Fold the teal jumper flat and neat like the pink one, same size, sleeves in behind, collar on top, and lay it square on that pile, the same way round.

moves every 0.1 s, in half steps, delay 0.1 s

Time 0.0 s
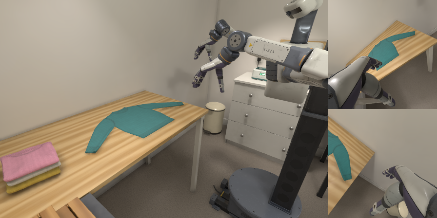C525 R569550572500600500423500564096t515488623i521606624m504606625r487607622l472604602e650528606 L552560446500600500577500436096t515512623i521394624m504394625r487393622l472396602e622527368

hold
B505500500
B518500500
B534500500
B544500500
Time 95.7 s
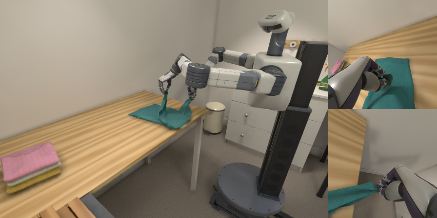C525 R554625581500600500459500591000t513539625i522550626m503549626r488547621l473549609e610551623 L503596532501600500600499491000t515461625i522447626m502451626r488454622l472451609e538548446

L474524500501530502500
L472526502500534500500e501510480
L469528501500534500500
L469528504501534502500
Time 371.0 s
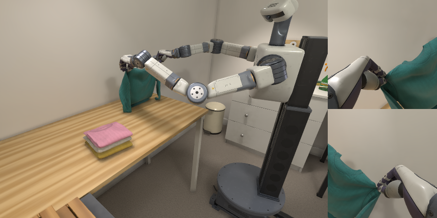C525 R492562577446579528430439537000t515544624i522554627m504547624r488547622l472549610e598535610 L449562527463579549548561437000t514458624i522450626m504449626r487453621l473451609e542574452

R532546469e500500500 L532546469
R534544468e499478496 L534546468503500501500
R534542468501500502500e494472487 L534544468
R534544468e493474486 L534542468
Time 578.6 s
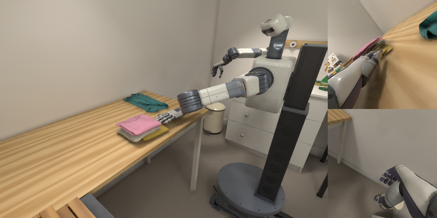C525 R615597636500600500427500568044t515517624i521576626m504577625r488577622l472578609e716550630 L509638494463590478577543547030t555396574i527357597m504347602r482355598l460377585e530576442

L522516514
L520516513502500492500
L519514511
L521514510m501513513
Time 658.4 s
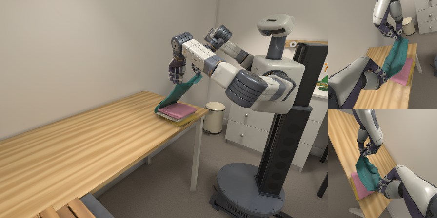C525 R550557502500600500401500515000t514542625i522553626m505546623r488547622l472549609e586516581 L523562477500600500507500400000t515455624i523447626m504447625r488453622l472451609e567543392

R504490495 L506492494
L502496499
hold
hold
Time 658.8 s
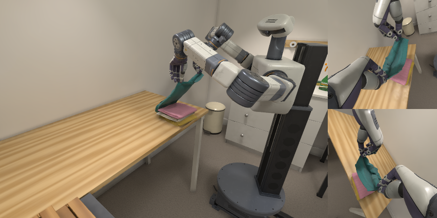C525 R550555501500600500401500515000t514542625i522553626m505546623r488547622l472549609e586516580 L523561476500600500507500400000t515455624i523447626m504447625r488453622l472451609e568543392

hold
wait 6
R502500499 L502500499
R508502497 L507502496
R514502493 L512502492
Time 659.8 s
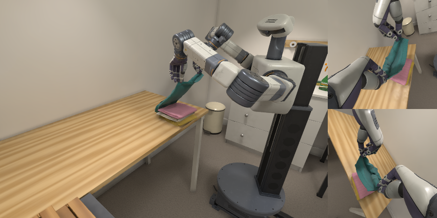C525 R551556501500600500401500515000t514542625i522553626m505546623r488547622l472549609e586516580 L524561476500600499507499400000t515455624i523447626m504447625r488453622l472451609e568543391

R518502491 L515502490
R518502491 L518502491
R518504491 L518504491
R517504489499500498500 L518504491
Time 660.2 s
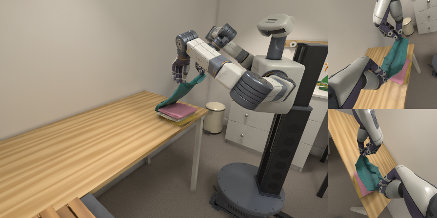C525 R555556499500600500401500515000t514542625i522553626m505546623r488547622l472549609e586515578 L527562474500600499507499400000t515455624i523447626m504447625r488453622l472451609e570544389

R515502490e503490493 L515502490502500499500
R516502492e508484494 L513502491
R511502495e508488497 L511502495
hold
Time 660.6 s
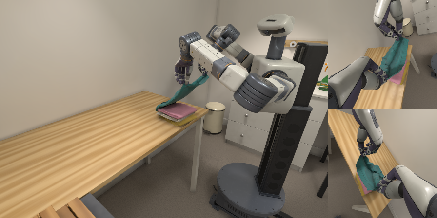C525 R558557497500600500401500515000t514542625i522553626m505546623r488547622l472549609e587513577 L530562472500600500507500400000t515455624i523447626m504447625r488453622l472451609e572545386

hold
hold
hold
hold
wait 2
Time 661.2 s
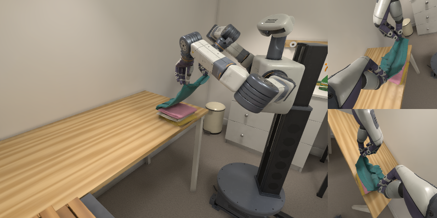C525 R558557497501600500401501515000t514542625i522553626m505546623r488547622l472549609e587513577 L531562472500600500507500400000t515455624i523447626m504447625r488453622l472451609e572545386

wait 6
R506500494 L504500492
R510500486 L510500486
R512498482501500502500 L512498482
R512498482 L512498482
R513500484 L513500484
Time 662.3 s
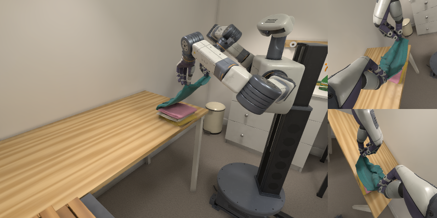C525 R560557495500600500401500515000t514542625i522553626m505546623r488547622l472549609e587511574 L532562469500600500507500400000t515455624i523447626m504447625r488453622l472451609e575546384

R512500485 L512500485
R508500490
L502500496
hold
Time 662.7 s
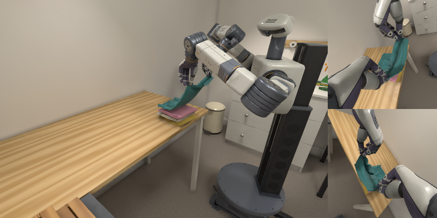C525 R562557492500600500401500515000t514542625i522553626m505546623r488547622l472549609e587511572 L534562467500600500507500400000t515455624i523447626m504447625r488453622l472451609e577547382

hold
hold
hold
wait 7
R498502504499500498500 L498504504497500499500
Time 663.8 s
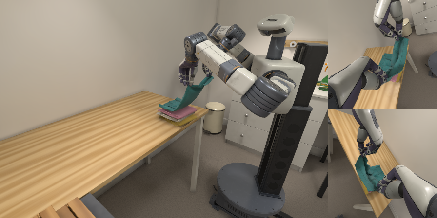C525 R562557492500600500401500515000t514542625i522553626m505546623r488547622l472549609e587511572 L534562467500600500507500400000t515455624i523447626m504447625r488453622l472451609e577547382

R494508509496500498500 L496508508496500498500
R489512512495500496500 L493512512495500496500
R487514516496500493500 L490516514497500495500
R485516517494500492500 L488518515496500493500
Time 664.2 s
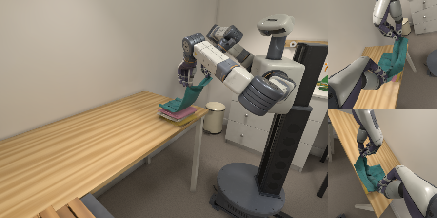C525 R560559494503600497401503515000t514542625i522553626m505546623r488547622l472549609e586514576 L533565469503600497507497400000t515455624i523447626m504447625r488453622l472451609e574546385

R484518520493500493500 L487518516493500493500e480492520
R484518523493500493500 L486518519493500493500e478488524
R484516523492500491500 L486518522492500491500
R481514522492500491500 L486516519492500491500
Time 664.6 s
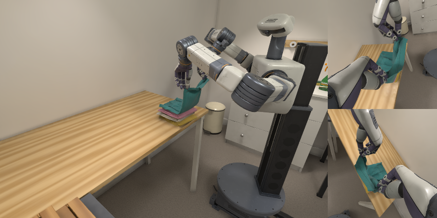C525 R557563499509599492402510514000t514542625i522553626m505546623r488547622l472549609e585519582 L530569473509599492507491401000t515455624i523447626m504447625r488453622l472451609e569545390

R480514520491500489500 L485516517492500491500
R482514519492500491500 L485514517492500491500
R486512519493500493500 L487512516492500491500
R488508515496500493500 L489508512494500492500
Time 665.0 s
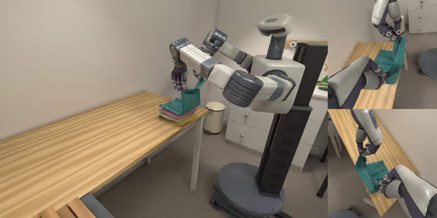C525 R553566503516598486403518513000t514542625i522553626m505546623r488547622l472549609e584524588 L527572476516598485506484401000t515455624i523447626m504447625r488453622l472451609e564544396

R491506511496500493500 L492506510497500495500
hold
hold
hold
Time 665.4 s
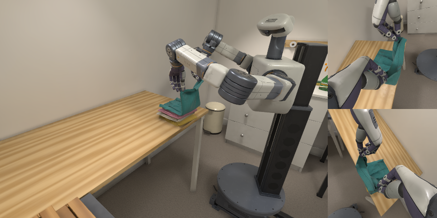C525 R552566504519597484403521513000t514542625i522553626m505546623r488547622l472549609e584526590 L526572477518597484505483402000t515455624i523447626m504447625r488453622l472451609e562544398

hold
hold
hold
R491502508498500497500 L493502507498500497500
R483506518497500495500 L487506513496500493500
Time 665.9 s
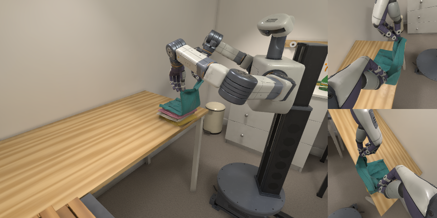C525 R552566504519597484403521513000t514542625i522553626m505546623r488547622l472549609e584526591 L526572477518597484505483402000t515455624i523447626m504447625r488453622l472451609e562543399

R474512527493502493500 L481510522493500493500
R469514533492502491500 L474512527492500491500
R467518537491500489500 L472516530491500489500
R463522539489500488500 L471518532489500488500
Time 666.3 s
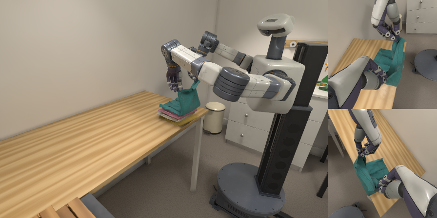C525 R546569510525595479405528512000t514542625i522553626m505546623r488547622l472549609e584532596 L522574482525595479504477403000t515455624i523448626m504447625r488453622l472451609e556543408

R463526539489500488500 L471522532489500488500e473496561
R464526536491500489500 L471524532489500488500e476498561
R467528534491500489500 L471526529491500489500e476504561
R469534533491500489500 L474530529491500489500
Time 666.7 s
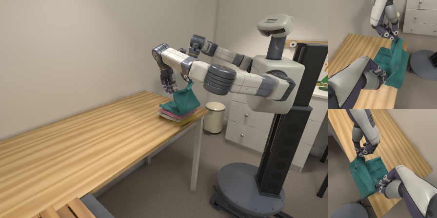C525 R539574518533590472408537510000t514542625i522553626m505546623r488547622l472549609e585540601 L516579488533590472501469405000t515455624i523448626m504446625r488453622l472451609e550543422

R469538533491500489500 L474532529491500489500
R471540532491500489500 L474534529491500489500
R472542530492500491500 L474536527493500493500
R474542529496500493500 L478536524494500494500
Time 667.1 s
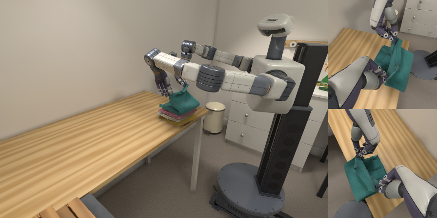C525 R532582524541585466411545507000t514543625i522553627m505546623r488547622l472549609e585548605 L510586494541585466499463407000t515455623i523448626m504446625r488453622l472451609e547547435

R478538524498500497500 L480534520
R482534519 L483532518499500498500
R487530516 L487526513499500498500
R491522511499502498500 L492518510
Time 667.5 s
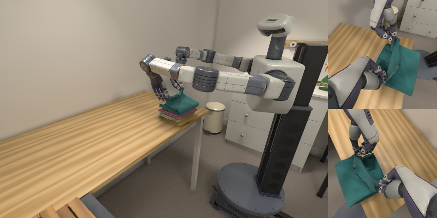C525 R528590529543583464412548506000t514543625i522553627m505546623r488547622l472549609e585553606 L506593499543583464498461408000t515455623i523448626m504446625r488453622l472451609e545551444

R494512506 L496510505
R498504501500500500500
hold
hold
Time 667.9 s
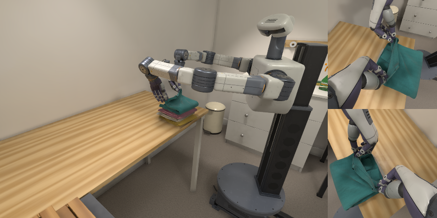C525 R527593530543583464413548506000t514543625i522553627m505546623r488547622l472549609e585554606 L506595500543582464498461408000t515455623i523448626m504446625r488453622l472451609e545551445

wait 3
L500500500
hold
R499502503 L498502501
R499506503 L498506501
R498512504 L498508504
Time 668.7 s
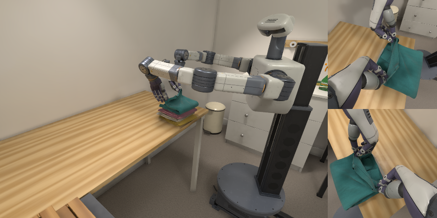C525 R527593531543583464412548506000t514543625i522553627m505546623r488547622l472549609e585554606 L505595500543583464498461408000t515455623i523448626m504446625r488453622l472451609e545552446

R496516505 L498510504
R496520505 L496514505
R496520505 L496516505
R494522506 L497516507
